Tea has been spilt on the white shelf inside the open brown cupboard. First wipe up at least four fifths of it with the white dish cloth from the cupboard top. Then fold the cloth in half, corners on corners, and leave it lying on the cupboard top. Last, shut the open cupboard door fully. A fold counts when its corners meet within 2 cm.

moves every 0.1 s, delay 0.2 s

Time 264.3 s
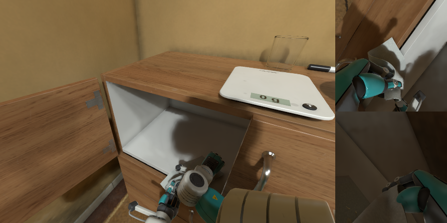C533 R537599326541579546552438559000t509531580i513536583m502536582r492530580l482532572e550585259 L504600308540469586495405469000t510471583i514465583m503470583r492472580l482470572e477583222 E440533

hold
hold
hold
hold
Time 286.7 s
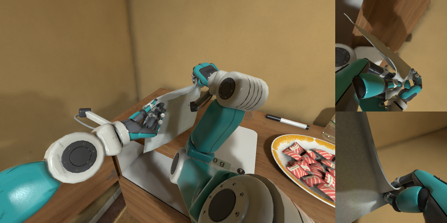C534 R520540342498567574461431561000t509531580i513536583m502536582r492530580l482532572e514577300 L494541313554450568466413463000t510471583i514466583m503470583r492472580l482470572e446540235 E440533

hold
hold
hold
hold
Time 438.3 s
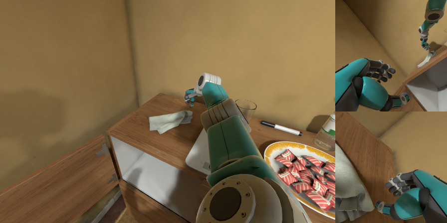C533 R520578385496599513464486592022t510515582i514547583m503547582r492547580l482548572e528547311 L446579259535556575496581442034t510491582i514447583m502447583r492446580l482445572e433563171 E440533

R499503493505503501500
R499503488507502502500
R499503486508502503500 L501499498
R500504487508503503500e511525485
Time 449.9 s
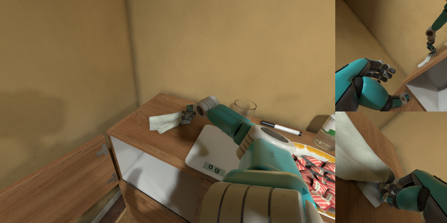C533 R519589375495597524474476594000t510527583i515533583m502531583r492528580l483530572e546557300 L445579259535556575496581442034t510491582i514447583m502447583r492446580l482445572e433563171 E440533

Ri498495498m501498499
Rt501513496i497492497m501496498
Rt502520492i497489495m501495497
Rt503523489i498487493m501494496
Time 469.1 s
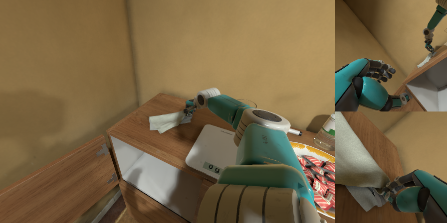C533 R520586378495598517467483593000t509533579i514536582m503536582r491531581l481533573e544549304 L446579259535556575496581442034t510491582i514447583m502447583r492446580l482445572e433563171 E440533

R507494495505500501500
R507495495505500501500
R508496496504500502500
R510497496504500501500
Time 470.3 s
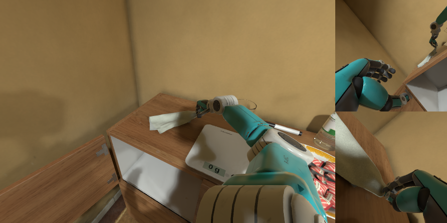C533 R530584375490594532469466589000t509533579i514536582m503536582r491531581l481533573e551557296 L445579259535556575496581442034t510491582i514447583m502447583r492446580l482445572e433563171 E440533

hold
hold
hold
R499499498
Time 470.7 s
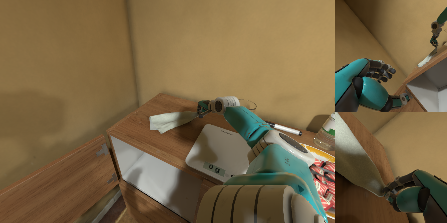C533 R531584375490594533469466589000t509533579i514536582m503536582r491531581l481533573e551557296 L445579259535556575496581442034t510491582i514447583m502447583r492446580l482445572e433563171 E440533

hold
R500499499
hold
hold
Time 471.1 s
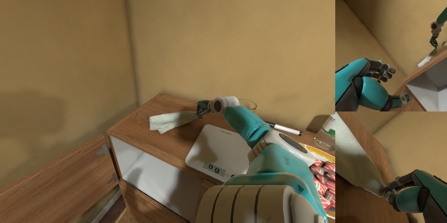C533 R530584375490594533469466589000t509533579i514536582m503536582r491531581l481533573e551557296 L445579259535556575496581442034t510491582i514447583m502447583r492446580l482445572e433563171 E440533

hold
R496499497499499500500
R492500496497498499500
R491500496496497498500
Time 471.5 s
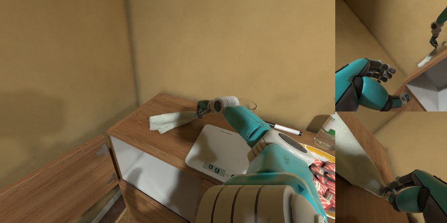C533 R530584375490594533469466589000t509533579i514536582m503536582r491531581l481533573e551557296 L445579259535556575496581442034t510491582i514447583m502447583r492446580l482445572e433563171 E440533

R490500497497497499500
R490500497497498499500
R491500496497498499500
R491500496497497499500
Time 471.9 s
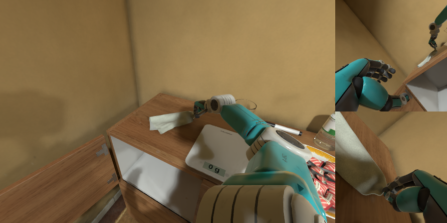C533 R527585374490596528465470589000t509533579i514536582m503536582r491531581l481533573e550556297 L445579259535556575496581442034t510491582i514447583m502447583r492446580l482445572e433563171 E440533

R492501497497497499500
R494504498497498499500
R496506498498498499500
R497507498498498499500
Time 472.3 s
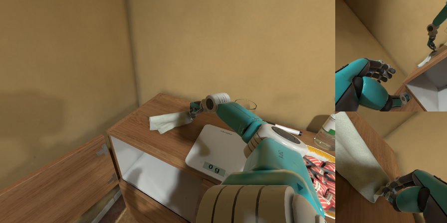C533 R523585373491597523461475589000t509533579i514535582m503536582r491531581l481533573e549555299 L445579259535556575496581442034t510491582i514447583m502447583r492446580l482445572e433563171 E440533

R497506498498498499500
R498503498e498495503
hold
hold
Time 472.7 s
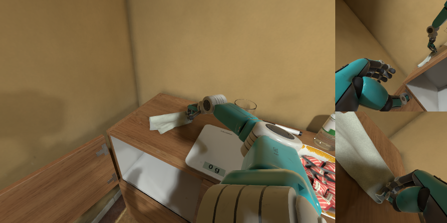C533 R521589373492598519459479589000t509533579i514535582m503536582r491531581l481533573e548554300 L445579259535556575496581442034t510491582i514447583m502447583r492446580l482445572e433563171 E440533

hold
R503496499
R506493500
R508493500
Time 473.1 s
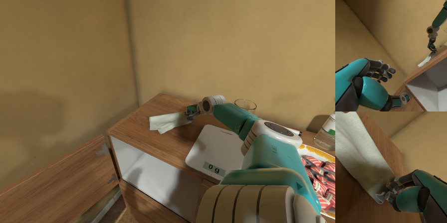C533 R521589373492598519458479588000t509533579i514535582m503536582r491531581l481533573e548553300 L445579259535556575496581442034t510491582i514447583m502447583r492446580l482445572e433563171 E440533

R509495501
R510498501
R511499501
R512500501
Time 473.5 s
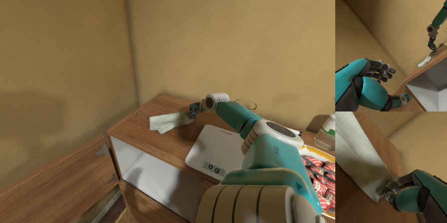C533 R524587374492598519458479588000t509533579i514535582m503536582r491531581l481533573e548553300 L445579259535556575496581442034t510491582i514447583m502447583r492446580l482445572e433563171 E440533

R511500502
R510501502
R509502501
R508503500
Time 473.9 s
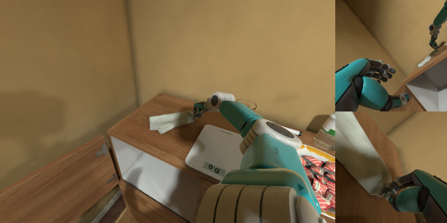C533 R528587375492598519458479588000t509533579i514535582m503536582r491531581l481533573e547553301 L445579259535556575496581442034t510491582i514447583m502447583r492446580l482445572e433563171 E440533

R506504500
R504505499
R503505499
R502503499
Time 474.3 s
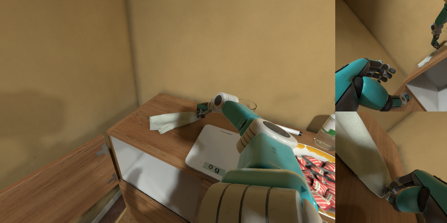C533 R531589376492598519458479588000t509533579i514535582m503536582r491531581l481533573e546554302 L445579259535556575496581442034t510491582i514447583m502447583r492446580l482445572e433563171 E440533

hold
hold
hold
hold
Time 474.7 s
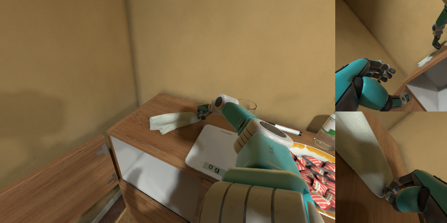C533 R532591376492598519458479588000t509533579i514535582m503536582r491531581l481533573e545554302 L445579259535556575496581442034t510491582i514447583m502447583r492446580l482445572e433563171 E440533

R500499499
R499499500
R499499501
R499498501
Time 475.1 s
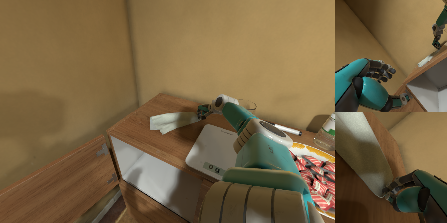C533 R532591377492598519458479588000t509533579i514535582m503536582r491531581l481533573e545554302 L445579259535556575496581442034t510491582i514447583m502447583r492446580l482445572e433563171 E440533

Rt502504498i500494498m500498499r500502500l500501500
Rt501495502i500500499m500502500r500506500l500505500
R500499498t501489503i500504500m500504500r500507500l500506500
Rt501488503i500505500r500506500l500507500
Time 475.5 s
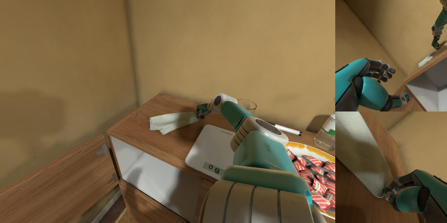C533 R532591378492598519458479588000t509533579i514535582m503536582r491531581l481533573e543554303 L445579259535556575496581442034t510491582i514447583m502447583r492446580l482445572e433563171 E440533

Rt501489503i500505501m500503501r500505500l501504500
Rt500494501i500504501m500504501r500505500l500505500
R501498498
Rm500502500
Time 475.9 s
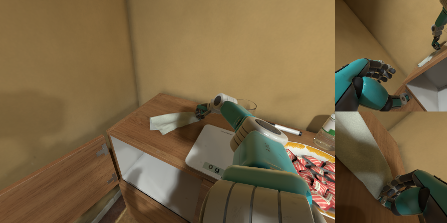C533 R532591378492598519458479588008t510522582i514540582m503540582r491539581l482540573e543554303 L445579259535556575496581442034t510491582i514447583m502447583r492446580l482445572e433563171 E440533

R500498498
Rt500499500i500501500m500501500r500501500l500501500
R500494497
R500490496501500501500t500499500i500502500r500501500l500501500
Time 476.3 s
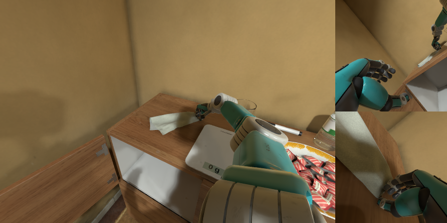C533 R532591378492598519458479588013t510519582i514542583m503543583r491542581l481544573e543554303 L445579259535556575496581442034t510491582i514447583m502447583r492446580l482445572e433563171 E440533

R499487495502500501500i500501500r500501500
R499485495503499501500t500498500i500502500m500502500r500502500l500502500
R495485494503499501500
R491487492502499501500t500497500i500503500m500503500r500503500l500504500
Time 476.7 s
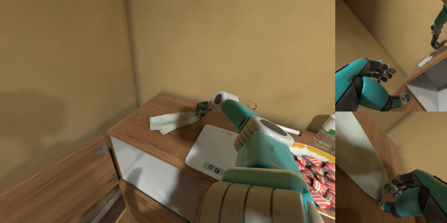C533 R531588377491598520458478588015t510519582i514544583m503543583r491544581l481545573e546553302 L445579259535556575496581442034t510491582i514447583m502447583r492446580l482445572e433563171 E440533

R487489490502499501500e509497494
R484489490503499501500t500496500i500504500m500504500r500504500l500504500e508498494
R482490489503499502500m500503500
R482490489502499502500t500496500i500504500m500504500r500504500l501503500
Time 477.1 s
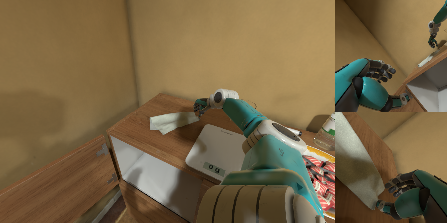C533 R528582375490597524457474587021t510516582i514546583m503546583r491546581l481548573e549553299 L445579259535556575496581442034t510491582i514447583m502447583r492446580l482445572e433563171 E440533

R482490489502499501500
R484490490502499501500
R490493493
hold
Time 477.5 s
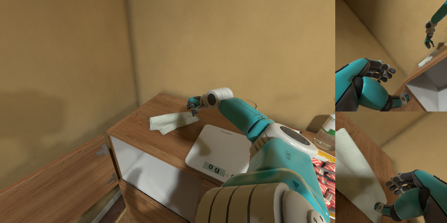C533 R520578371488596527457470585029t510512582i514550583m503550583r491551581l482552573e552553297 L445579259535556575496581442034t510491582i514447583m502447583r492446580l482445572e433563171 E440533

R500499499
hold
R498499498t500499500i500501500m500501500r500501500l500501500
R490501495499500499500
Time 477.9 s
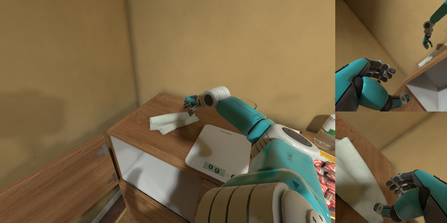C533 R517577370487595528456469585030t509511582i514551583m503551583r491551581l482552573e552554297 L445579259535556575496581442034t510491582i514447583m502447583r492446580l482445572e433563172 E440533

R481504492496500498500t500498500i500502500m500502500r500502500l500502500
R477505490495500498500
R476505489495500498500t500498500i500502500m500502500r500502500l500502499
R476505489495499497500
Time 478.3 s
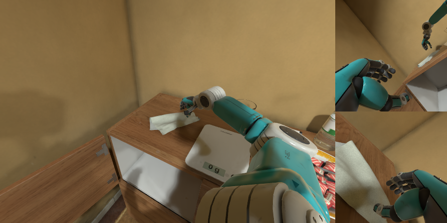C533 R513578368488596525456472585032t509510582i514552583m503552583r491552581l482553573e551553298 L445579259535556575496581442034t510491582i514447583m502447583r492446580l482445572e433563171 E440533

R476505490495499497500t501498500i500502500m500502500r500502500l500502500
R476504490495500498500
R476504490495500498500t500497500i500502500m500502500r500502500l500501500
R476504490495500498500t500498500l500501500
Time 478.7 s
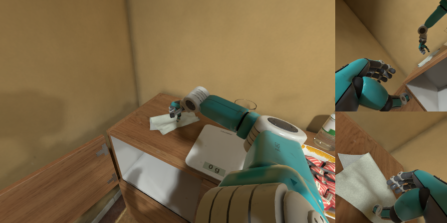C533 R502581364492598518455481587036t510508582i514554583m503554583r491554581l482555572e548550301 L445579259535556575496581442034t510491582i514447583m502447583r492446580l482445572e433563171 E440533

R478504490495500498500
R487502493
hold
R501499498500500500500
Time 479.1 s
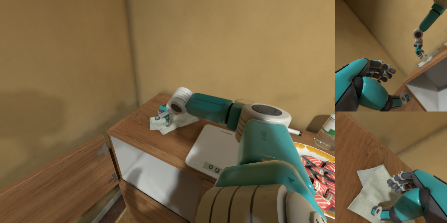C533 R492583361495599510454488588040t510506582i514556583m503556583r491556581l482557572e543545306 L446579259535556575496581442034t510491582i514447583m502447583r492446580l482445572e433563171 E440533

hold
hold
hold
R500505499499500499500
